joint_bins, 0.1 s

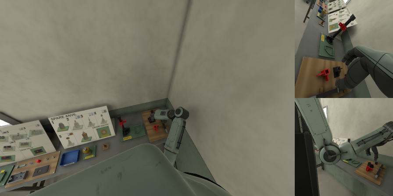R joints -43 12 106 44 -103 -82, 313 419 151, 8 21 -97, -74 66 9, 68, tips 20 13 149, 31 100 150, 8 99 150, -14 48 80. Torso joints 711. Base. Head 67 48. Camera 61 72 901, 27 61 -74, 92 -40 0

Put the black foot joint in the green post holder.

124 134 116 128 126 115 150 128 128 128 128 128 128 128 128 128 128 128 128 128 128 128 128 128 128
